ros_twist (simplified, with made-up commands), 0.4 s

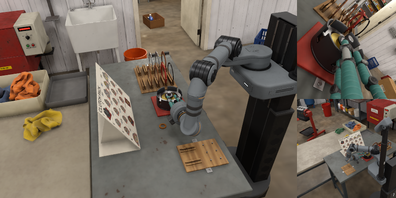R 480 -37 962, 0 -98 -22, 0 -22 98, 29. Base. Camera 771 960 1753, -13 -79 -60, -98 21 -6

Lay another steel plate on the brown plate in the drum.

twist: {linear: {x: 0.001, y: 0.052, z: 0.003}, angular: {x: 0.00, y: 0.00, z: 0.00}}
gripper: {position: 0.029}
cmd_vel: {linear: {x: 0.000, y: 0.000}, angular: {z: 0.000}}
